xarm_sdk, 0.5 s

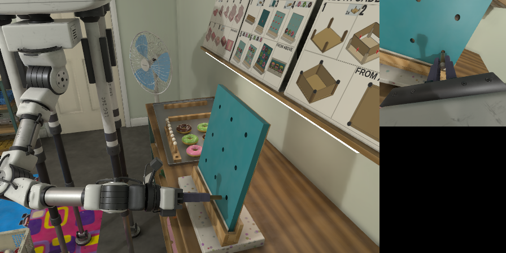R 679 446 943, -7 97 -22, 81 18 55, 13. Base. Camera 1241 321 1430, -89 15 -44, 17 98 -2
arm.set_servo_cartesian([678.7, 445.5, 942.8, 111.8, -53.6, 166.4])
arm.set_gripper_position(100)
base.move(0.0, 0.0, 0.0)

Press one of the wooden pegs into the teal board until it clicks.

arm.set_servo_cartesian([677.0, 456.1, 941.5, 111.8, -53.7, 166.3])
arm.set_gripper_position(0)
